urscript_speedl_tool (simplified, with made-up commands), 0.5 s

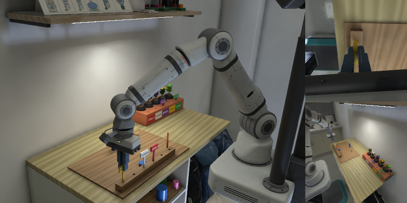R -83 563 860, 0 100 0, -86 0 51, 8. Base. Camera 665, 1 35 94, 100 -3 0

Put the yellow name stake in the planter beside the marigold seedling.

speedl(in_tool([0.001, 0.001, -0.065, 0.00, 0.00, 0.00]), a=5)
rq_move(241)
set_base([0.000, 0.000, 0.000])
